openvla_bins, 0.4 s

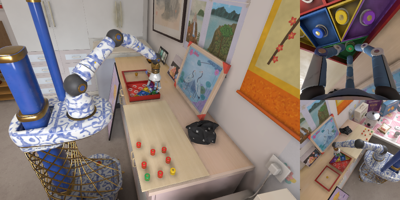R 34 -79 1311, -3 82 57, 97 -12 23, 31, tips 0 -23 147, 20 11 146, -21 12 147. Base. Camera 723, 4 -82 -56

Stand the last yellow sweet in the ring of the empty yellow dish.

130 124 106 128 127 126 57 128 127 128 128 128 128 128 128 128 128 128 128
